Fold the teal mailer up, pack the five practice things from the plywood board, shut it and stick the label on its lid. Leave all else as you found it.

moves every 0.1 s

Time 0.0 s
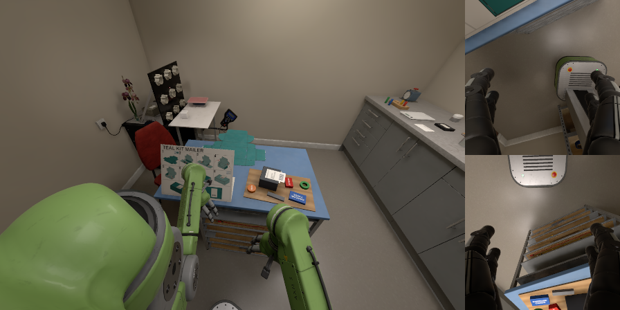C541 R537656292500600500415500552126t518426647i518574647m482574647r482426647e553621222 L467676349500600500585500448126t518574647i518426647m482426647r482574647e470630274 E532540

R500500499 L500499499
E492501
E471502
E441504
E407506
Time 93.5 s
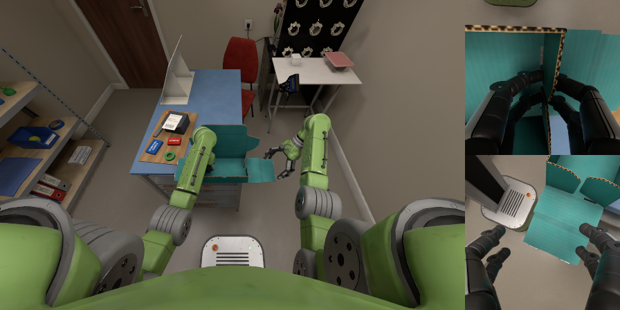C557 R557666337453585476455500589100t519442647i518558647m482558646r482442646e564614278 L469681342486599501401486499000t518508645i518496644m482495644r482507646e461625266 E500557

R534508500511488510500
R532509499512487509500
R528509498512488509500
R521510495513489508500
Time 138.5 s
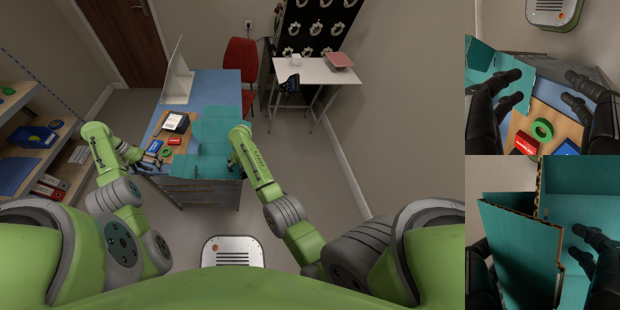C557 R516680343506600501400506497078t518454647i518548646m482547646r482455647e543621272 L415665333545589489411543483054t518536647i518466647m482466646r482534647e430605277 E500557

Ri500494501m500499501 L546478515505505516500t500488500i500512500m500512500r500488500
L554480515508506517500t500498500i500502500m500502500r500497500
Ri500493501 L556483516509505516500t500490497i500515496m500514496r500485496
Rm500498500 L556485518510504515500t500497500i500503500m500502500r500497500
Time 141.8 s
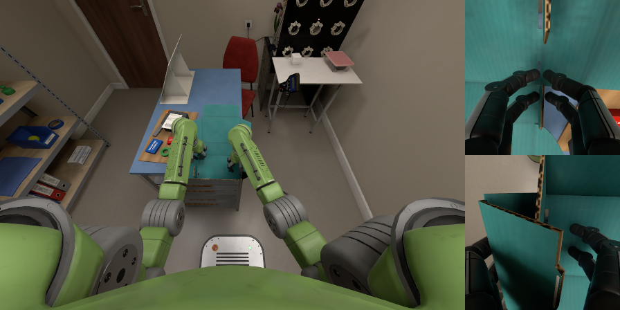C557 R516679343506600501400506496075t518454647i518545646m482546646r482454647e543620272 L460674357500598518400500500001t518507647i518489647m482489647r482511647e458620270 E500557

Li500506500m500505500r500495500
Ri500500501 Li500505500m500505500r500495500
Lt500495498i500506497m500505498r500495498
Lm500505497r500495497
Ri500501501
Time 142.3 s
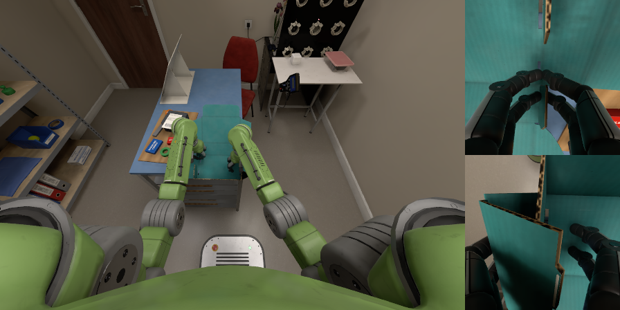C557 R516679343506600501400506496075t518454647i518545647m482546647r482454647e543620272 L460674357500598518400500500000t518505647i518492647m482492647r482508647e457620270 E500557

Rm500500499
L500499498
Ri500501500 L500500495
L500501492
L500502491
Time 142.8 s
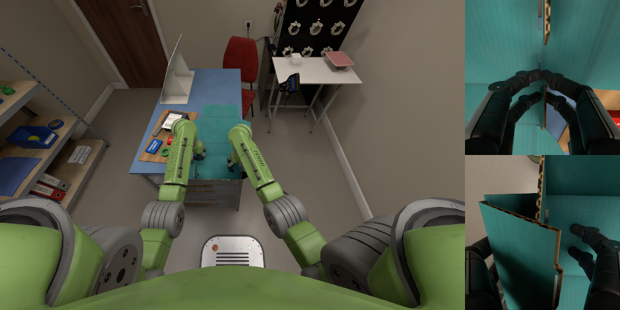C557 R516679343506600500400506496076t518454647i518546646m482546646r482454647e543620272 L460674356500598518400500500000t518505647i518492647m482492646r482508646e457620268 E500557

Ri500501501m500500501 L500503492t500497498i500505498
L500504492
L500505492
L500506492t500493497i500510495m500509496r500491496
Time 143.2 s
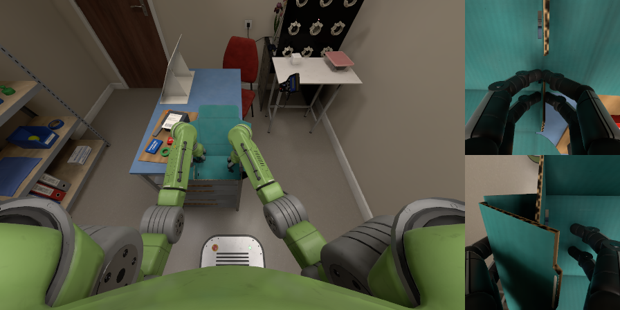C557 R516679343506600501400506496076t518454647i518546647m482546647r482454647e543620272 L460675353500598518400500499000t518505647i518492647m482492646r482508646e457621265 E500557

Ri500502501 L500506493t500485492i500521488m500521489r500480489
L500507493t500477486i500531480m500530481r500470481
L500508495r500471483
L500510496m500529482
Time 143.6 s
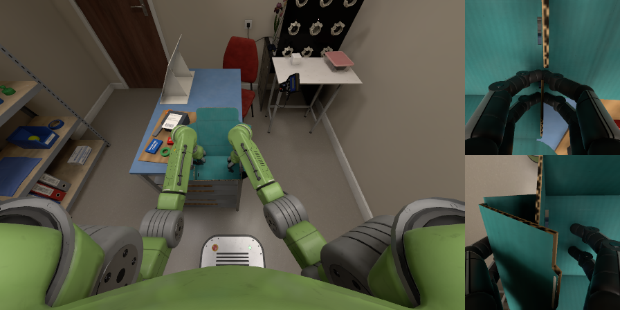C557 R516679343506600501400506496076t518454647i518546647m482547647r482454647e543620272 L460677351500598519400500500000t518502645i518496645m482493645r482506645e457622263 E500557

Ri500502500m500499500 L500510497t500480488i500527483m500529483
Lr500473484
hold
hold
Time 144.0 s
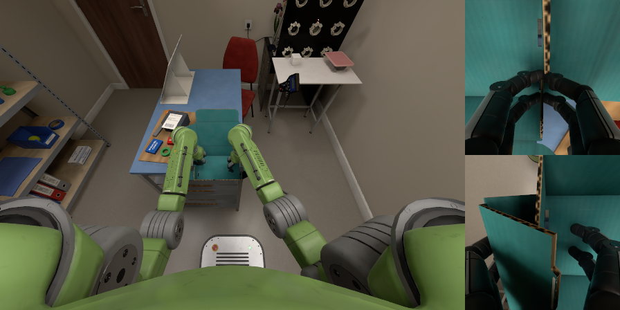C557 R516679343506600501400506496076t518454647i518546646m482547647r482454647e543620273 L460678352500598520400500500000t518504646i518495645m482494645r482506644e457623263 E500557

hold
hold
R501501499t500499500m500499500r500499500
R502486499t500496500i500506500m500503500r500495500 L500506499
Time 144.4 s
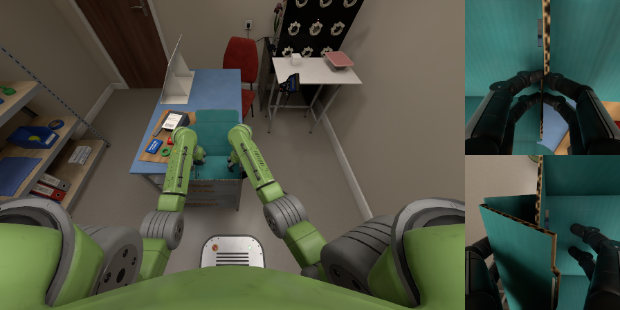C557 R516679343506600501400506496077t518454647i518546647m482547647r482454647e543620273 L460678351500598520400500500000t518504647i518495645m482494645r482506644e457623263 E500557

R504468499t500503500i500498500m500497500r500503500
R503456500t500505500i500495500m500495500r500505500 L500505499
R503454500i500489500m500495500r500505500
R502456500t500505500i500495500m500495500r500499500 L499505499
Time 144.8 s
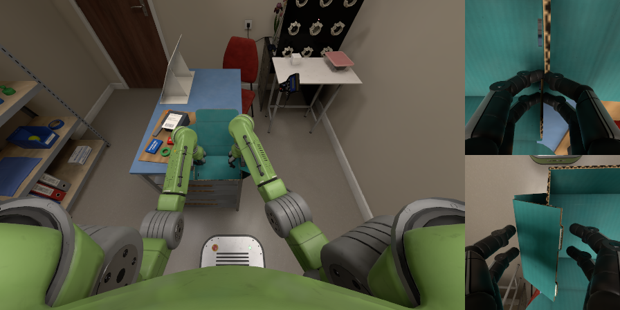C557 R517664343507600501400507496071t518457647i518543647m482543647r482457647e543613272 L460678351500598519400500500000t518504647i518495645m482494645r482506644e457623263 E500557

R500458502499500498500t500507500i500494500m500493500
R494465504499501496500t500511500i500491500m500488500 L500505498
R489474506500502494500t500512500i500488500m500488500
R491486504500502495500t500510500i500488500m500489500
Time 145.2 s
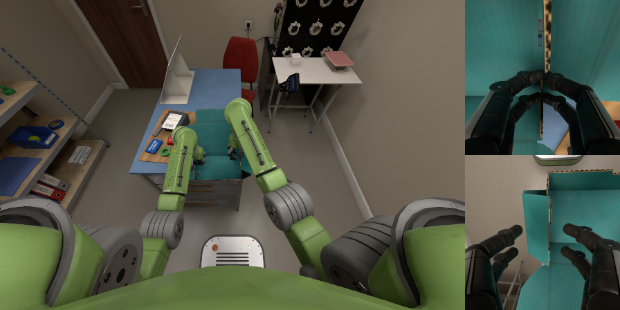C557 R515650344512599501401512498050t518468647i518534647m482533647r482454647e540604276 L460677351500598519400500500000t518504647i518495645m482494645r482506644e457622263 E500557

Rt500508499i500488498m500488498r500516499
R499499499500500499500t500502500i500498500m500498500r500502500
Rt500501500i500499500m500499500r500505500
Rr500505500
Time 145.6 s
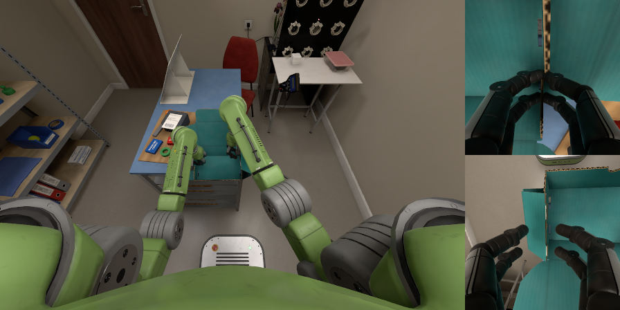C557 R514648344514599501401514498036t518474646i518526646m482526646r482460647e539602277 L460677351500598519400500500000t518504647i518495645m482494645r482506644e457622262 E500557

Rr500512500
Rr500512500
R501501500t500507498i500490497m500490497r500508498
Rt500515495i500478493m500479493r500516495
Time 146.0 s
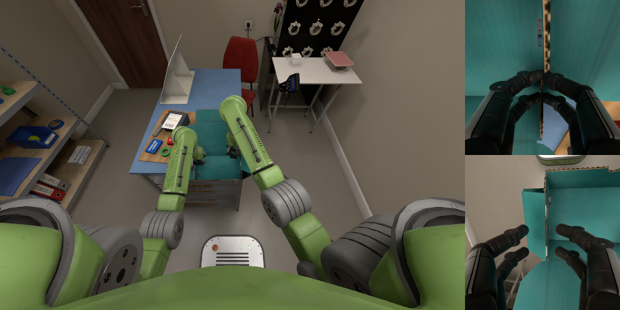C557 R514649345514599501401514498033t518475646i518525646m482524646r482472646e539603277 L460677351500598519400500500000t518504647i518495645m482494645r482506644e457622262 E500557

Rt500499501i500502501m500502501r500502501
Rt500493502r500498502
Ri500513504m500513504
hold
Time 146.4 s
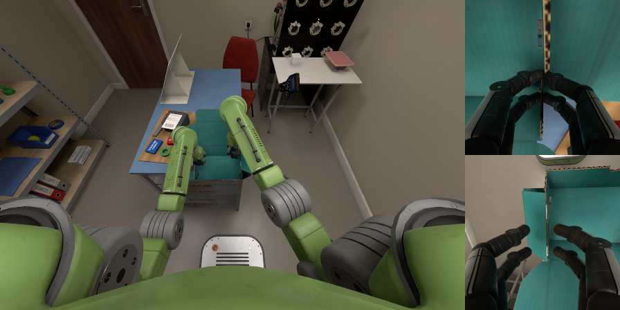C557 R515649345514599501401514498033t518475646i518524647m482524647r482475647e539603277 L460677351500598519400500500000t518504647i518495645m482494645r482506644e457622262 E500557

R492501499500500502500t500501500i500498500m500498500r500502500 Lt500481489i500524486m500524487r500477488e500494502
R477503499500500505500t500506499i500491498m500491498r500508498 Lt500483490i500521488m500521489r500480490
R467507498500500506500t500501500i500499500m500499500r500501500 Lt500485492i500519490m500519491r500482492
R468513497500500506500t500504499i500494499m500495499r500506499 Lt500486493i500518491m500518492r500484493
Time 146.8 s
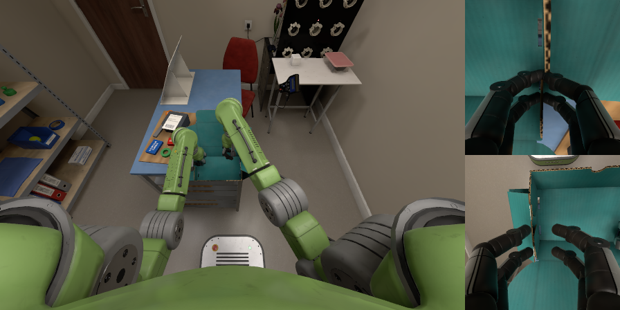C557 R507652344509600500400509498026t518478646i518520646m482520646r482479646e537604278 L460679351500598519400500499000t518503646i518495645m482493645r482506645e457622262 E500557

R477519498500500504500t500500501i500502501m500502501r500499501 Lt500488494i500515492m500516493r500485494
R489528499t500503499i500495499m500495499r500504499 Lr500486494
R497526500500500501500t500499501i500502501m500502501r500498501 Lt500489494i500514493m500515493r500487494
R500515500 Li500514493m500515494r500487495
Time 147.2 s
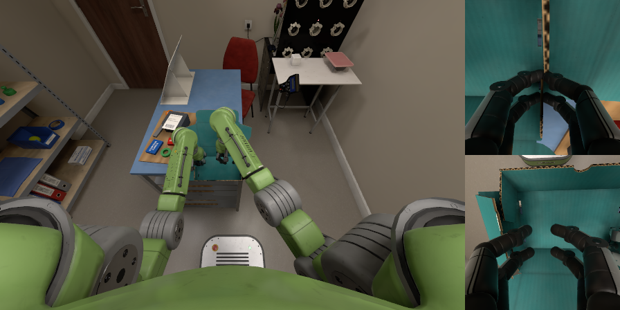C557 R501661344506600500400506498023t518479646i518519646m482519646r482480646e535608278 L460679351500598519400500500000t518503646i518495645m482493645r482506645e457622262 E500557

R508503500t500497501i500505501m500505501r500496501 Li500513493m500514494
R521498499501500499500i500504500 Lr500488495
R530497499500500497500 Lt500490495i500512494
R533499499500500496500
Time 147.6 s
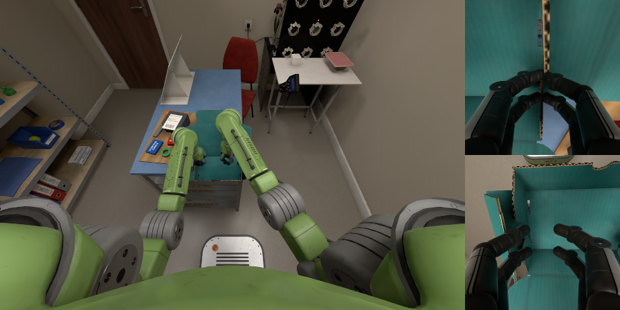C557 R508662344507600500400507498031t518476647i518523647m482524647r482477647e538609276 L460679351500598519400500500000t518503646i518495645m482493645r482506645e457622262 E500557

R527504500500500497500
R517513500500500497500
R507523500500500496500
R500530500500500496500
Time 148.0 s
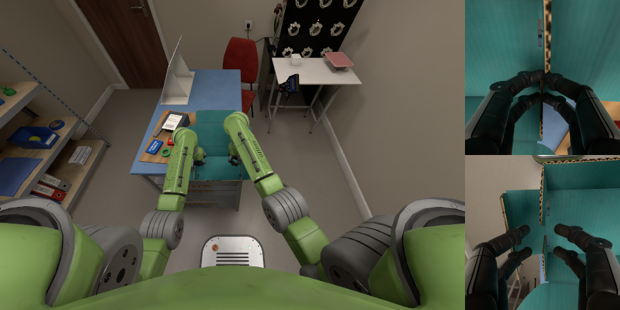C557 R515666344512599500401512498032t518476647i518524647m482524647r482476647e540612275 L460679351500598519400500500000t518503646i518496645m482493645r482506645e457622262 E500557

R497526499 Lt500491495
Lm500513495r500488496
R499502499
hold
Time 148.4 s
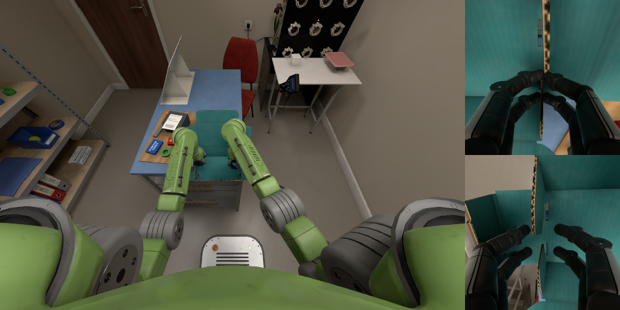C557 R515673344514599500401514498032t518476647i518524647m482524647r482476647e540615275 L460679351500598519400500500000t518503646i518496645m482493645r482507645e457622262 E500557

Rt500506500i500495500m500494500r500505500
Lr500488495
Rt500506500i500495500m500494500r500505500
Rt500506500i500495500m500494500r500506500
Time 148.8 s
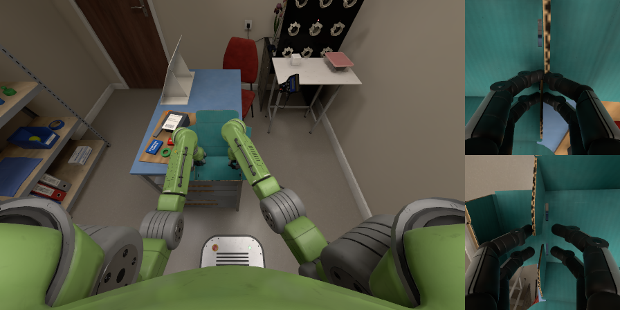C557 R515673344514599500401514498022t518482647i518520647m482519647r482481647e540615275 L460679351500598519400500500000t518503646i518496645m482493645r482506645e457622262 E500557

Rt500506500i500495500m500494500r500506500
Rt500506500i500495500m500494500r500506500
Rt500506500i500495500m500494500r500506500
Rt500506500i500495500m500494500r500506500
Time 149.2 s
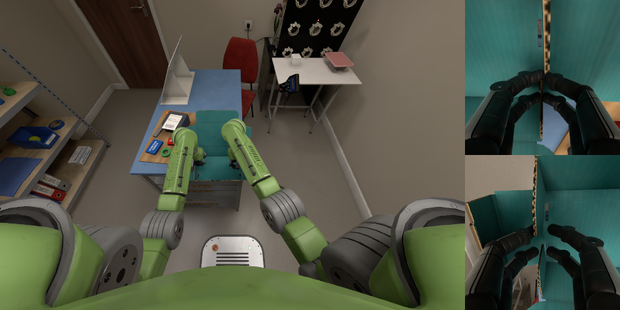C557 R515673344514599500401514498009t518489647i518514647m482512647r482487647e540615275 L460679351500598519400500500000t518503646i518496645m482493645r482506645e457622262 E500557

Rt500506500i500495500m500494500r500506500
Rt500505500i500495500m500494500r500506500
Ri500495500r500506500
Rt500503498i500496498m500495497r500505497
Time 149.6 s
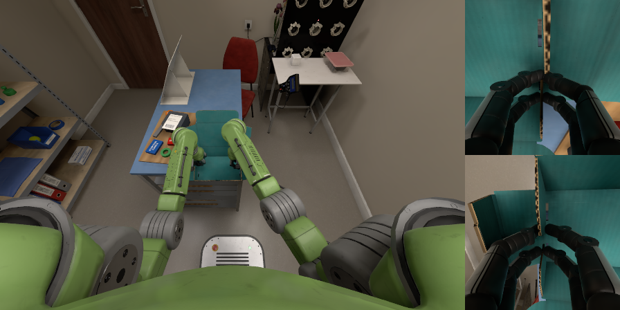C557 R515673344514599500401514498000t518494648i518511647m482508648r482492648e540615275 L460679351500598519400500500000t518503646i518496645m482493645r482506645e457622262 E500557

Rt500507496i500490495m500489494r500511494
Rt500511494i500485492m500484491r500515491
Rm500484492r500515492
Rr500515493
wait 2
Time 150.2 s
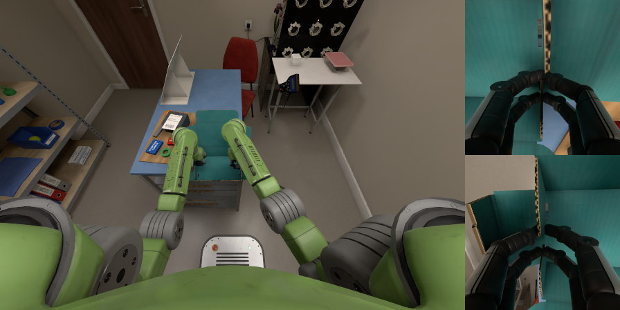C557 R515673344514599500401514498000t518495646i518509646m482507646r482493646e540615275 L460679351500598519400500500000t518503646i518496645m482493645r482506645e457622262 E500557

R500502500t500511494i500485493m500484492r500516492 L500505498500500500500t500490495i500513494m500514494r500487495
R500505500 L500505498502500500500
R500507500 L500505497504500500500i500513493m500515494
R501508500m500484492 L499505497504500500500t500493497i500509495m500511496r500490496
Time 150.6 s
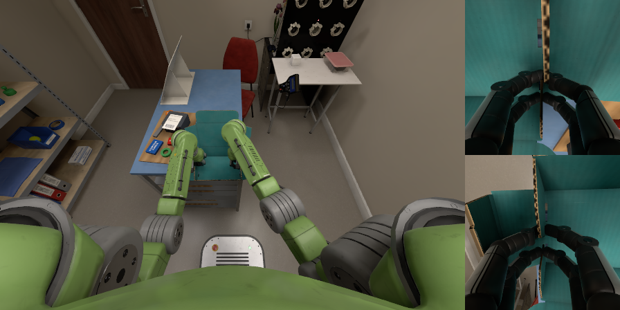C557 R515674345514599501401514498000t518495646i518509646m482506646r482493646e540615275 L460679351500597524400500500000t518503646i518496645m482493645r482506645e457623260 E500557

R501508500 Lt500497499i500504499m500504499r500496499
Lt500500499i500501500m500500499r500500499
Lt500500499i500500499m500499500r500501500
Lt500502499i500499499m500499499r500502499
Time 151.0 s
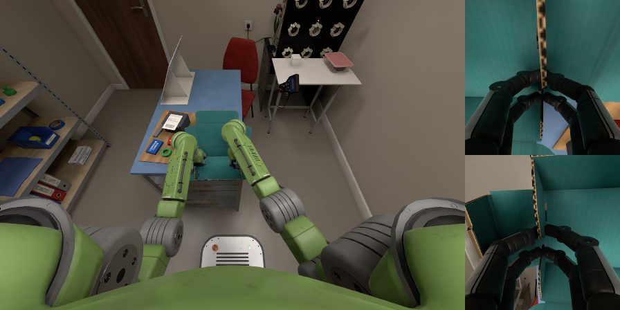C557 R515674345514599501401514498000t518495646i518509646m482506646r482492646e540616276 L460680351500597525400500500000t518504646i518493646m482491645r482508645e457624259 E500557

Lt500502500i500499499m500498500r500502500
Lt500508500i500496500m500494500r500506500
Lt501512501i500493501m500491501r500509501
Lt501514502i500493501m500493501r500507501
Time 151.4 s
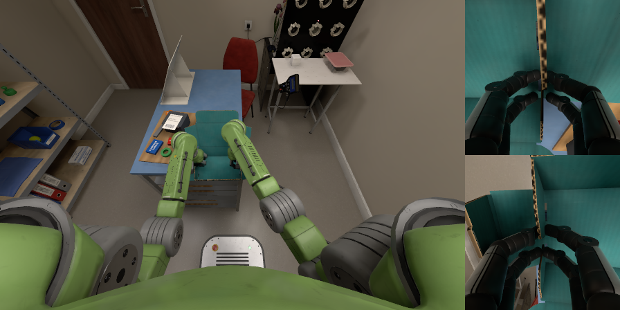C557 R515674345514599501401514498000t518495646i518509646m482506646r482492646e540616276 L460680351500597525400500499004t518510644i518490645m482485646r482515646e457624259 E500557

Lt501513502i500492501m500497501r500503501
Lt500512503i500493502m500501501
R501511499 Lt500507502i500497501m500501500
R501515499 Lt500498501i500506498m500506498r500494498
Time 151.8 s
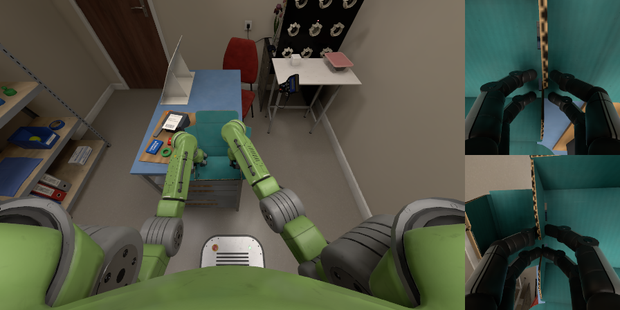C557 R514675345514599501401514498000t518496646i518509646m482505645r482492646e540616276 L460680351500597525400500499015t519516645i518485646m482484646r482516646e457624259 E500557

R501518498m500486494 Lt500492498i500513495m500512495r500488495
R501519497m500485493 Lt500490497i500516493m500514494r500485494
Lt500503502i500494502m500496502r500505502
R502511498 Lt500508504i500489504m500491504r500509504
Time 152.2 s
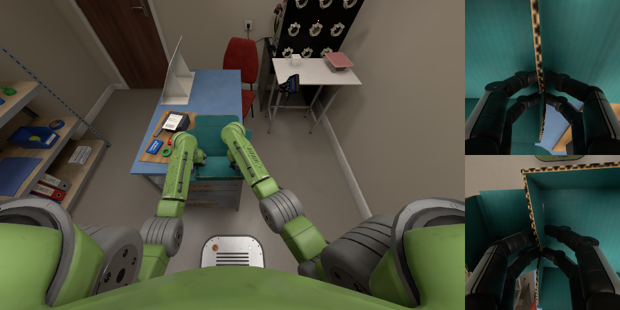C557 R514678345514599501401514498000t517495646i518509646m482505645r482491646e540617275 L460680351500597524400500500003t519510644i518491644m482490644r482510644e457624259 E500557

Lt500509504i500488504m500490504r500511504
R503509498 Lt500509504i500494502m500495502r500504502
Lt500510504m500499500r500501500
hold
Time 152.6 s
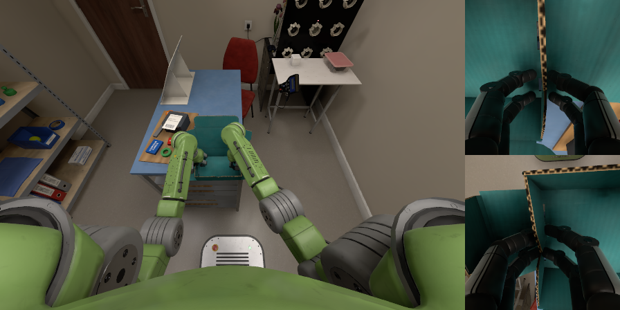C557 R514678345513599501401513498000t517496646i518509646m482505645r482491646e540617276 L460680351500597524400500499012t519513645i518484646m482483647r482517647e457624259 E500557

R502510498t501509496i500488495m500488495r500515494 Lt500510503m500501499r500499499
R502512498t501507497i500490496m500491497r500512495 Lt500511504i500498501
R502514498t501506498i500492497m500492498r500511496
R502514498t501505498i500493497m500493498r500510496 Lt499511503
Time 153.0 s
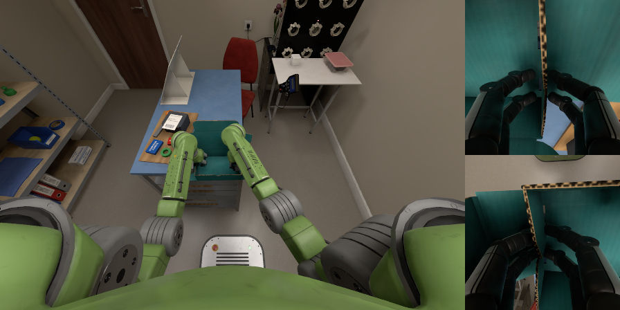C557 R514680345514599501401514498000t517495646i518509646m482505646r482491647e540618275 L460679351500597524400500499015t519514646i518483647m482484646r482516646e457624259 E500557

R501512498i500494498m500493498r500509497 Lt499511503
Rt501505498m500494498r500508497 Lt499511503
Ri500495499 Lt500511503
Rt501504498m500495498r500507497
Rr500507498 Li500500499
Rt501507497i500491497m500491496r500511496 Lt500516502i500495499m500495500r500505500
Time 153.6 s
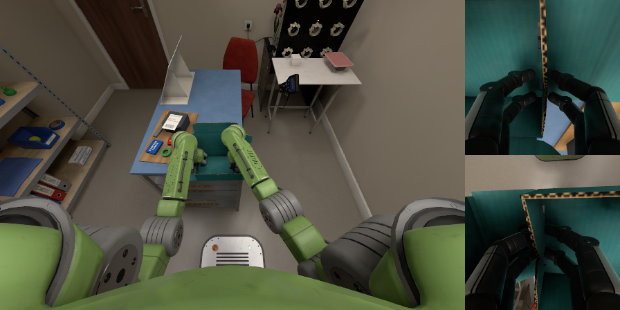C557 R514681345514599501401514498000t518495646i518509646m482505645r482491646e540618275 L460679351500597524400500499017t518516646i518483647m482484646r482516646e457624259 E500557

R501507498t501510495i500487494m500486493r500516493 Lt500517502
Rt500511495i500486494 Lt500517503i500496500
Rm500486494 Li500499500
L499492498497500501500t501519502i500495500m500494500r500507500
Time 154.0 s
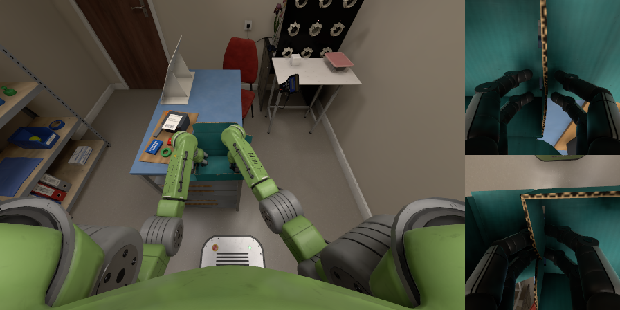C557 R514681345514599501401514498000t518495646i518509645m482505645r482491646e539618275 L460679351500597524400500499028t518523646i518479646m482479646r482521646e457624259 E500557

L499470494491499501500t501525500i500489500m500488500r500512500
L500450493488499501500t500519498i500484500m500484500r500516500
L501442491486499502500t500507498i500482500m500482500r500518500e502471525
R502506497501501500500 L492455488485499500500t500505499i500481500m500481500r500519500e499479526
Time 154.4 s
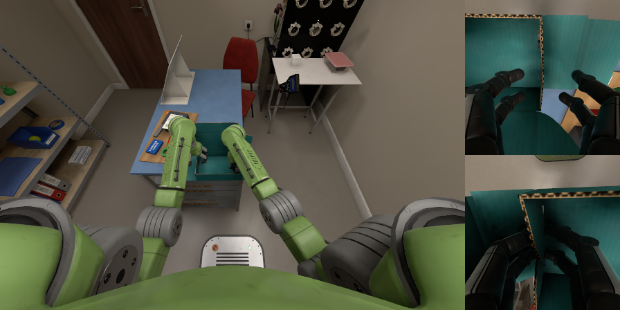C557 R514681345514599501401514498000t518495646i518509645m482505645r482491646e540618275 L460664347498599510400498498067t519548646i518464647m482464647r482536646e458615265 E500557

R502506497504501500500 L475479484484498494500t500508500i500481500m500481500r500519500e491488520
R501506497506500500500e504512488 L460500481484497489500t500511500i500483500m500483500r500516500e483491514
R501505497506500499500 L453507480485497487500e479489512
R501506497505500499500 L452508483487496487500i500495500
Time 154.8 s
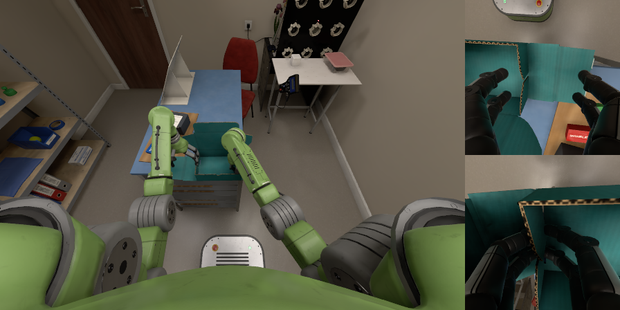C557 R514682345514599508401514500000t518495646i518509645m482505645r482491646e541621271 L446661339510599489401510494098t519557646i518444647m482444647r482556647e452612271 E500557

R501506497 L451509486489496486500r500502500
L450512489491495485500
Ri500488495m500486493 L447513493494493485500
L449514494496493485500
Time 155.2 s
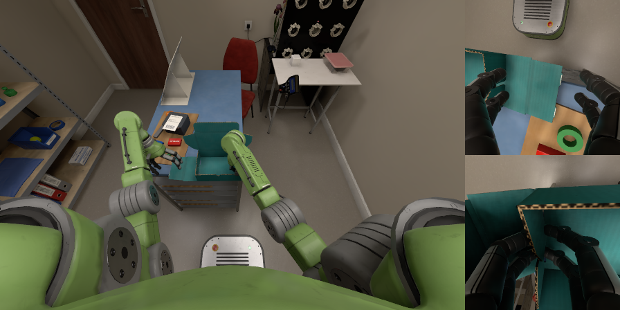C557 R514682344514598510401514500000t518495646i518509645m482505645r482491646e542622270 L426666334533592479406530484100t519558646i518442647m482442647r482558647e439607278 E500557

L453515492499493485500
L463517489502494485500
L475519487507495486500
L485521484510496487500
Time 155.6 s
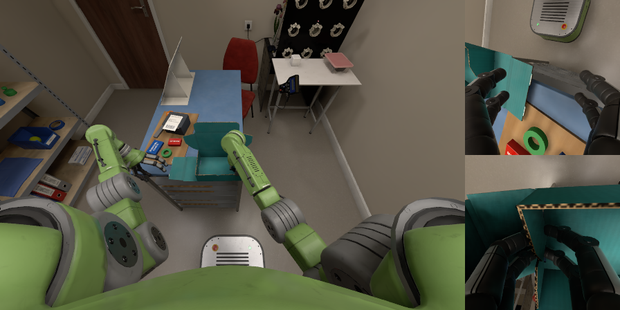C557 R515682344514598510401514500000t518495646i518508645m482505645r482491646e542622269 L411673330554582484417551478100t519558646i518442647m482442647r482558647e426608281 E500557

L491522482513495488500
L494523482514495488500
L495524482514496488500
L495527484512497489500
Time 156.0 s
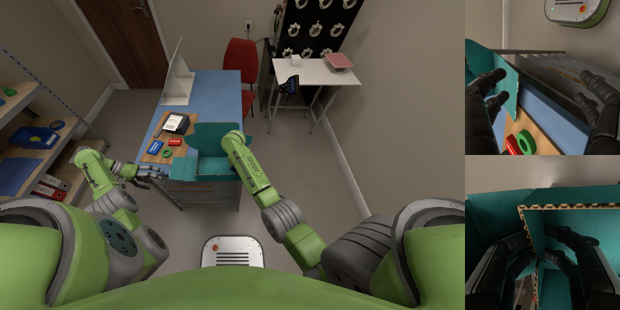C557 R515682344514598510401514500000t518495646i518509645m482505645r482491646e542622270 L408682324569572502429568484100t519558646i518442647m482442647r482558647e421617273 E500557

L497531488510497491500
L499537494507497494500
Ri500489496m500485493 L502545500504498497500
L503539502e494518505
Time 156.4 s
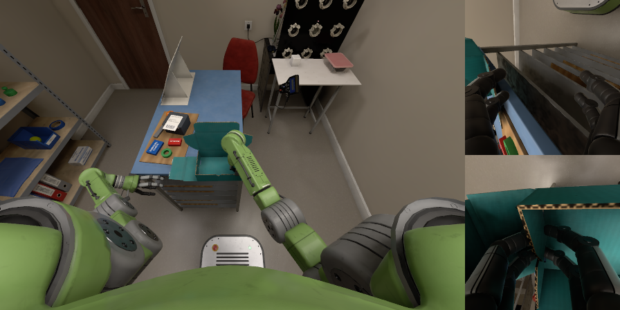C557 R515682344514598510401514500000t518495646i518508645m482505645r482491646e542622270 L408697321576564512437577490100t519558646i518442647m482442647r482558647e417625272 E500557

L503520502e499510503
L501505501e502505500
Le502501499
hold
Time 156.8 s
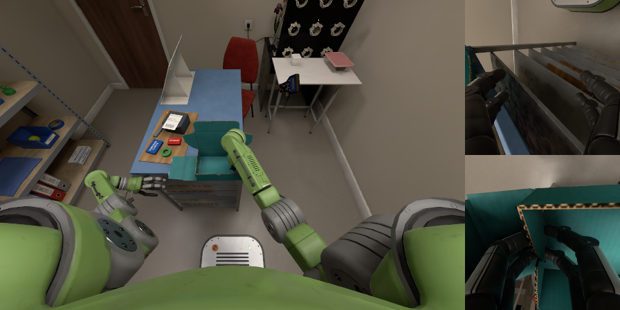C557 R515680344514598510401514500000t518495646i518508645m482505645r482491647e542621270 L408700322576564512437577490100t519558646i518442647m482442647r482558647e416626273 E500557

Re501499498 L510499499e507499497
L527498499500498500500
L532494498
L520488498
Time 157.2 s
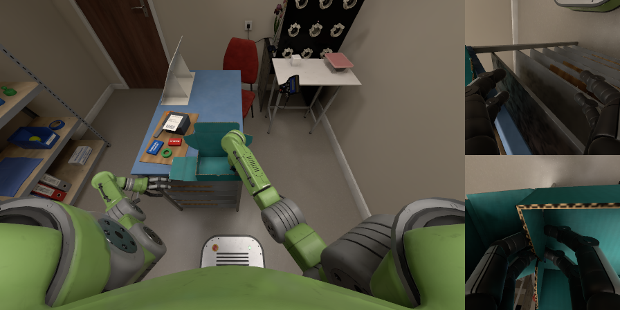C557 R515682344514598510401514500000t518495646i518508645m482505645r482491647e542622270 L416701321575564514437576489100t519558646i518442647m482442647r482558647e424629269 E500557

L508476501500501501500t500497501m500501500r500499500
L506464503500503502500t500493501i500506501m500507501r500493501
L510459504500504503500t500490501i500512501m500512501r500487501
L515463504499505504500t500489501i500516501m500515501r500484501
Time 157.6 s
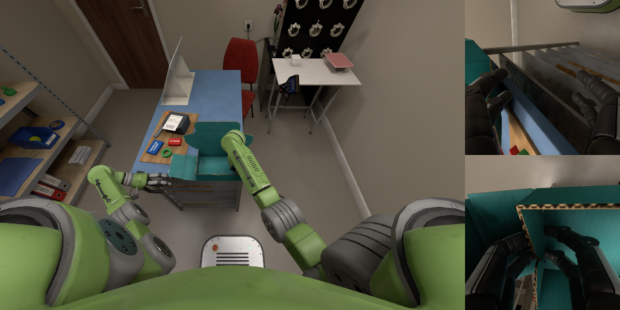C557 R515682344514598510401514500000t518495646i518508645m482505645r482491647e542622270 L419689322573567512433574491089t519552647i518447648m482449648r482552647e430625266 E500557

Ri501490497m501485492 L518468504499505504500t500493500i500511500m500509500r500490500
L518470505499506504500t500491499i500511499m500510499r500489499
L519473507500506502500t500493499
L521477510500507498500t500489498i500511498m500510498r500489498
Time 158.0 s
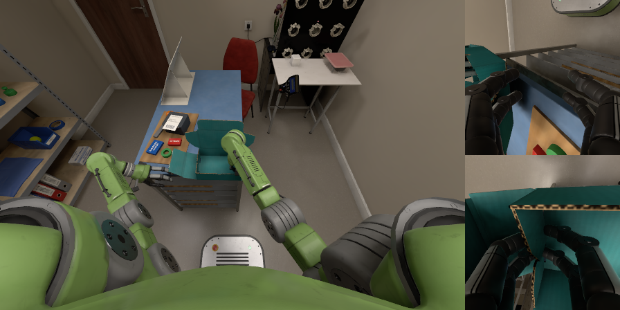C557 R515682345514598510401514500000t518495646i518508645m482504645r482491647e542622270 L426676325569572506428569495064t519541647i518461647m482463647r482538647e435619266 E500557

L524480513500507495500t500499500i500498500m500497500r500503500
L525481515500508495500t500502500i500496500m500493500r500505500
L526483515500507494500t500503500i500496500m500493500r500505500
L526487514499506493500i500499500m500495500r500501500
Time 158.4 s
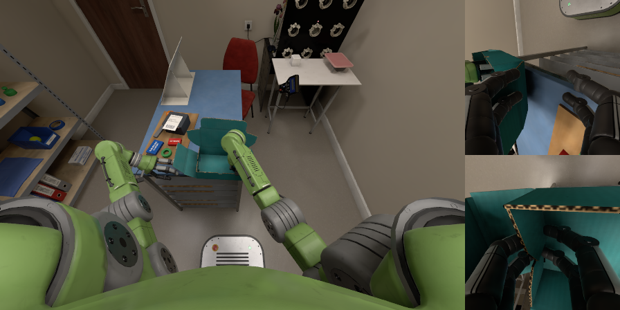C557 R515682345514598510401514500000t518495646i518508645m482504645r482490647e542622270 L435669330574567498433574502063t519540646i518461647m482462647r482539647e435613271 E500557

Ri501491498m501486493r501517492 L526489513499505493500t500498500i500504500m500503500r500496500
L526491513500505493500t500494500i500509499m500510499r500491499
L526493512500504492500t500490499i500514498m500516498r500485498
L528496511499503492500t500500501i500499500m500497500r500501500
